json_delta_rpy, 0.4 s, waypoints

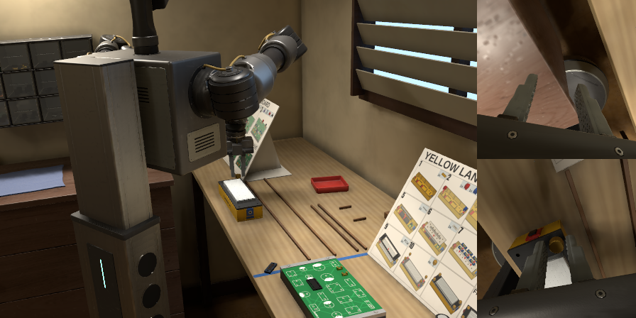R 418 27 839, 0 0 -100, 68 -73 0, 24. L 369 303 880, 0 0 -100, 21 -98 0, 47. Base. Camera -785 -954 1415, 74 60 -32, 61 -79 -6

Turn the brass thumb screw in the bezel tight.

{"right": {"position": {"x": 0.0, "y": 0.5, "z": 0.0}, "rotation": {"roll": 0.0, "pitch": -0.1, "yaw": 57.9}}, "left": {"position": {"x": -0.3, "y": -0.6, "z": 0.6}, "rotation": {"roll": -0.3, "pitch": -0.2, "yaw": -0.1}}, "base": {"forward": 0.1, "left": 0.0, "turn_left": 0.0}}
